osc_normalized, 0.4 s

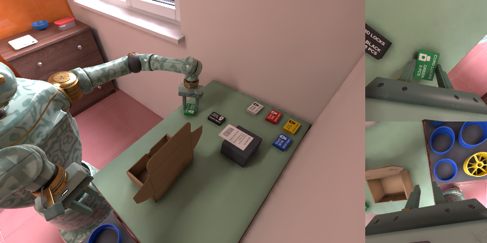R 473 -113 180, 33 4 -94, -38 -91 -17, 30. L 593 445 27, 0 -20 -98, -100 -2 0, 49. Base. Camera 775 -197 686, -22 62 -75, 96 27 -6

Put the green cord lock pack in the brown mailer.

[0.000, 0.000, 0.000, 0.000, 0.000, 0.000, 0.45, -0.009, -0.154, 0.448, -0.001, -0.001, 0.105, 0.17, 0.000, 0.000, 0.000]
